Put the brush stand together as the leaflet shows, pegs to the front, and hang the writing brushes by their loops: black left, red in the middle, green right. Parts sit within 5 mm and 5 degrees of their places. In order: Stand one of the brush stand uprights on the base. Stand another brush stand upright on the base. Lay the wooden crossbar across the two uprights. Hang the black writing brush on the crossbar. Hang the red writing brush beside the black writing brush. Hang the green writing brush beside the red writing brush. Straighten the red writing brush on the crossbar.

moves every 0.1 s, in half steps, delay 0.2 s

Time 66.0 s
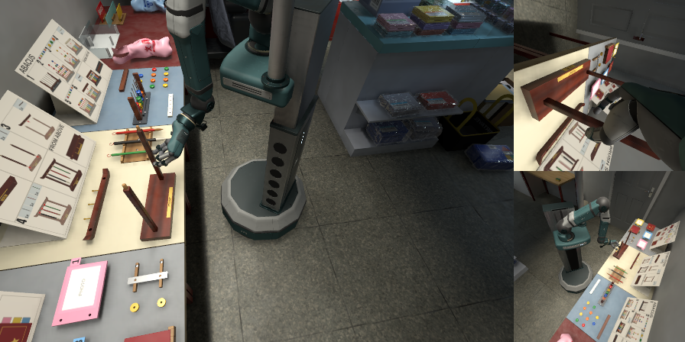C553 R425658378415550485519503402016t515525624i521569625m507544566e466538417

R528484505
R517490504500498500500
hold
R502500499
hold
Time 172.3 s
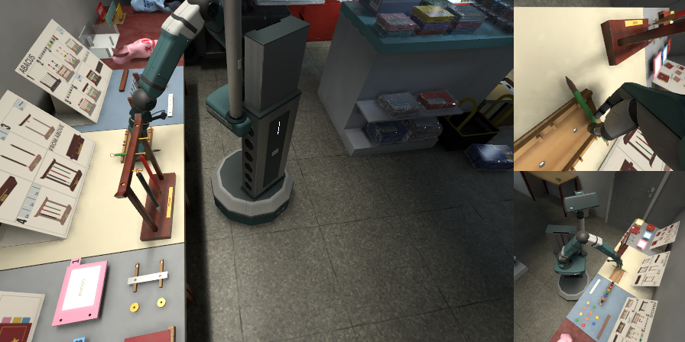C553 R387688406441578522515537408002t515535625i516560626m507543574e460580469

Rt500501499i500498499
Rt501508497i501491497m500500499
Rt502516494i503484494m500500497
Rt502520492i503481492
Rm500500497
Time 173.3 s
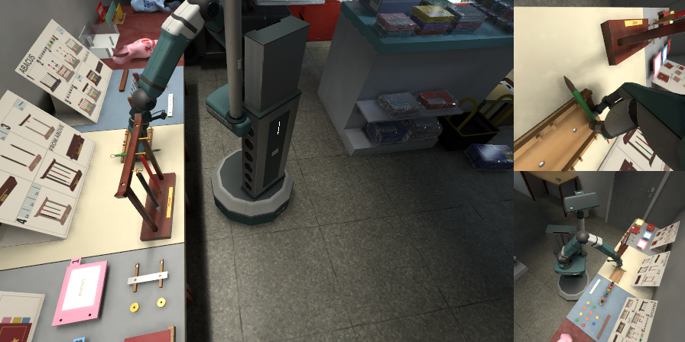C553 R387688406441578522515537408000t515539623i525555626m507543568e460580469

Rt504516494
hold
Rt504510496
hold
hold
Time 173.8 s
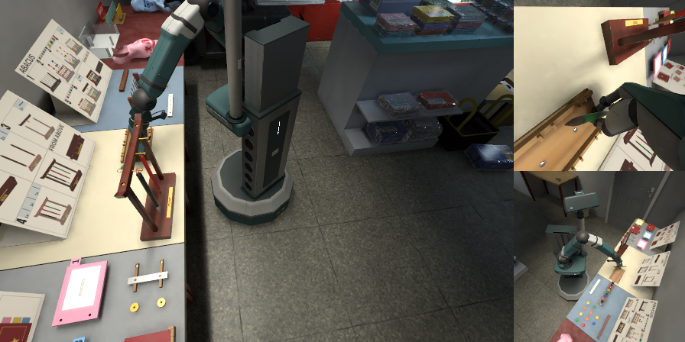C553 R387688406441578522515537408000t514549620i524545622m507543566e460580469

Rt504507497
hold
hold
hold
R502500496498500501500
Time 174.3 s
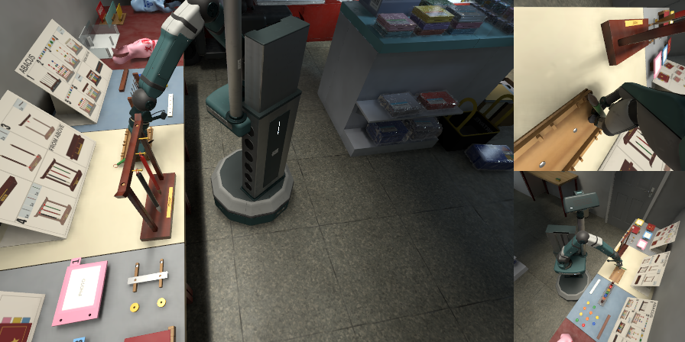C553 R387688406441578522515537408000t514550620i524544621m507543566e460580469

R505502493
R507504489
R507502489497500500500
R507502489
R508502491
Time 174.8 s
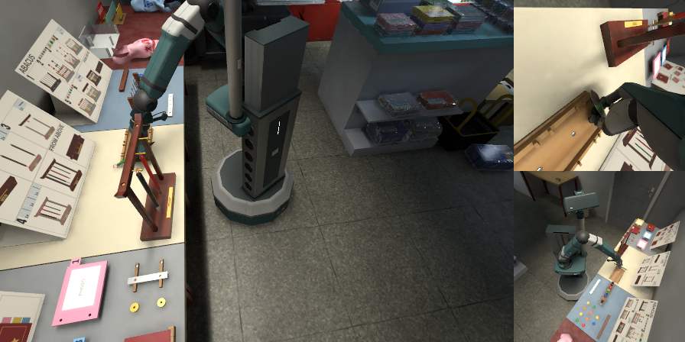C553 R388688404441578521515536408000t514550620i524544621m507543566e460580468

R507502489498498501500
R507502489
R508502491497500500500
R506502492
R503502495
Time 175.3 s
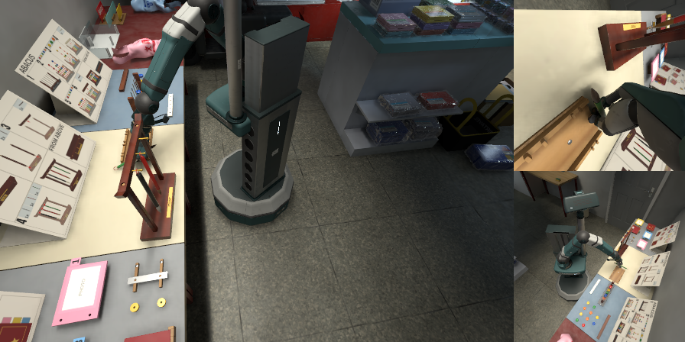C553 R390689402441578519515534407000t514550620i524544621m507543566e461581467

hold
hold
hold
Rt503486504i497501500
Ri503508504
Rt502486503i502509503
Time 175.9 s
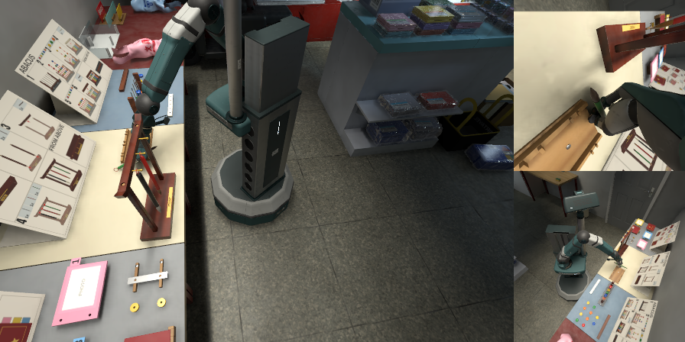C553 R390689401441578519515534407000t514550620i524544621m507543566e461581467

Rt503486503i501508503
Rt501490502i500505502
Rt500494501i500508502
Ri500509502
hold
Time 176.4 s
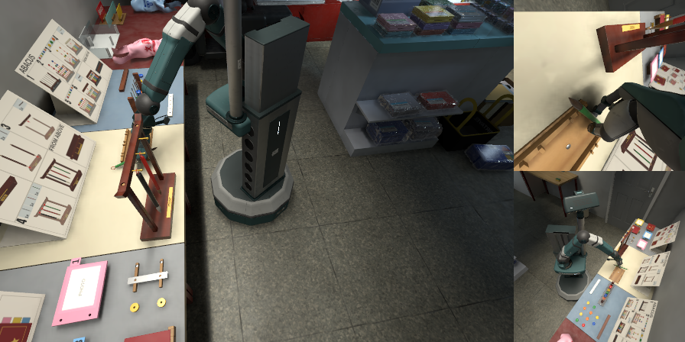C553 R390689401441578519515534407002t515531624i524552625m507543566e461581467

Ri500509503
Ri499508502
Ri499507502
Ri498498500
Ri498493498
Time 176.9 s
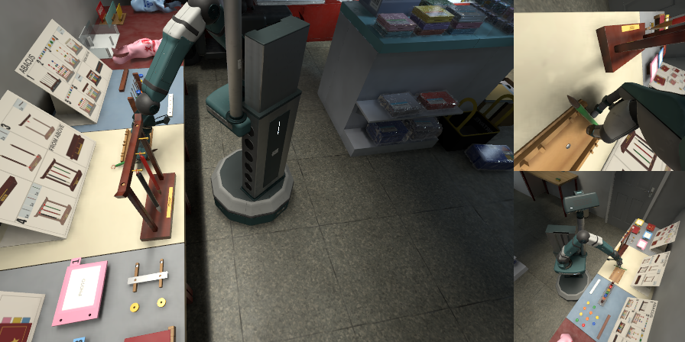C553 R390689401441578519515534407008t515529624i522561627m507543566e461581467

Rt500501500i495500499m500499507
R500500500502498499500i495505499
R499500498504498499500m500501506
R499500498504496499500i498503500
R499500498506496498500
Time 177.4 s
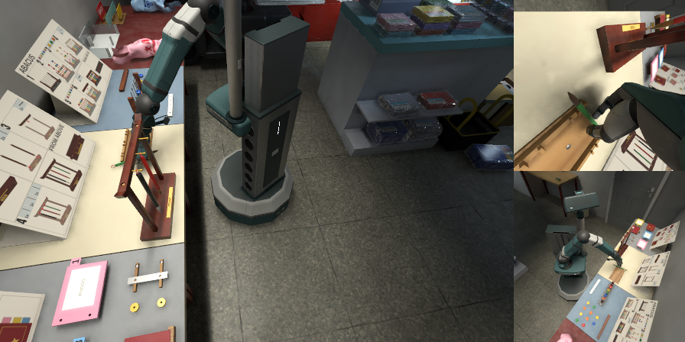C553 R390689401441578519516535408007t515530624i517561625m507542572e460581467

R500500500506498498500
R497500500506498498500
R497500500506498498500
R499498498506498498500
R499500498506496498500
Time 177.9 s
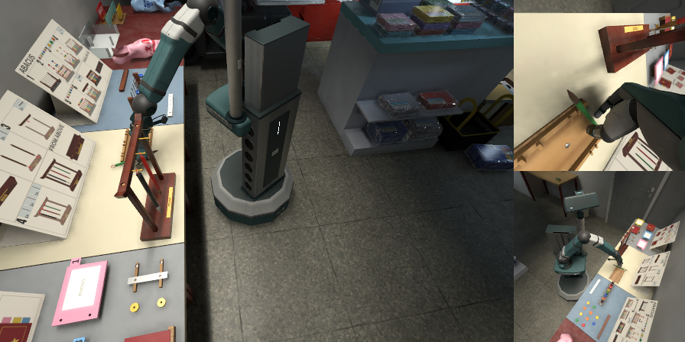C553 R390690401442579521519539410009t515530624i515563626m507544574e459582466

R499500498506496498500
hold
R498500501505498496500
R498500501506498498500
R497500500506496498500
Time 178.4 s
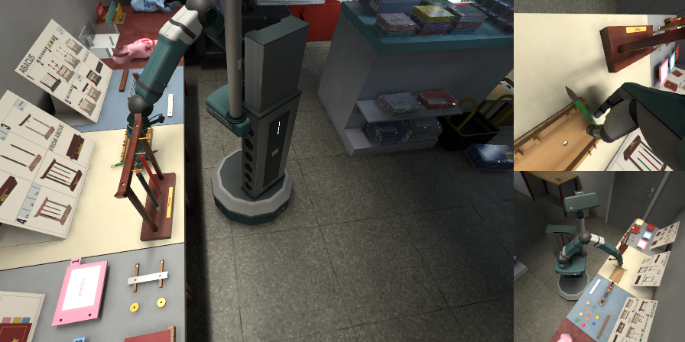C553 R389690400443579523522542412009t515530624i515563626m507544574e459583465

R499500498506496498500
R499498498506496498500
R499498498505498496500
R500500500505498496500
R499500498504498499500
